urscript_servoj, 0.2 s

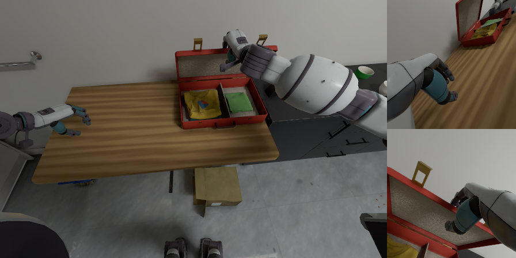R joints 65 49 -66 114 4 -57 71, 777 -148 318, 59 6 -81, 80 9 59, 40, tips 21 28 153, 30 88 155, 6 88 155. L joints -53 83 35 114 93 -20 -22, 506 480 154, 17 -10 -98, -86 47 -20, 35, tips 21 -30 153, 30 -85 155, 6 -86 154. Torso joints 560. Base. Head 0 56. Camera 110 0 728, 56 0 -83, 0 -100 0
servoj([1.1376, 0.8593, -1.1564, 1.9817, 0.0701, -0.9862, 1.2354]) # right
rq_move(170) # right
set_thumb([0.021, 0.028, 0.153]) # right
set_index([0.030, 0.088, 0.155]) # right
set_middle([0.006, 0.088, 0.155]) # right
servoj([-0.9306, 1.4460, 0.6179, 1.9837, 1.6300, -0.3412, -0.3830]) # left
rq_move(180) # left
set_thumb([0.021, -0.030, 0.153]) # left
set_index([0.030, -0.085, 0.155]) # left
set_middle([0.006, -0.086, 0.154]) # left
set_torso([0.560])
set_base([0.000, 0.000, 0.0000])
set_head([0.0014, 0.9798])

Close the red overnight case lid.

servoj([1.0712, 0.8816, -1.1439, 2.0283, -0.0302, -0.9836, 1.2853]) # right
set_thumb([0.021, 0.028, 0.154]) # right
set_index([0.030, 0.089, 0.155]) # right
set_middle([0.006, 0.088, 0.154]) # right
servoj([-0.9309, 1.4458, 0.6187, 1.9843, 1.6273, -0.3422, -0.3805]) # left
set_index([0.031, -0.085, 0.155]) # left
